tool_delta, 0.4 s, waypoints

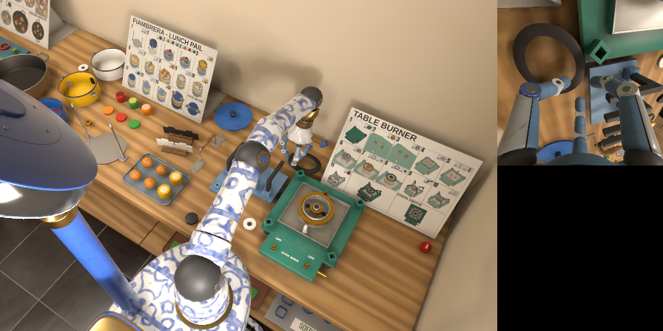R 168 1144 852, -14 97 -22, -90 -21 -37, 36, tips 0 -26 146, 22 13 147, -23 13 147. Base. Camera 2079, 1 81 58, 100 -1 0

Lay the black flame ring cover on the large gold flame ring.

R499500501500500500501t500500500i500500500m499500500 B500500500
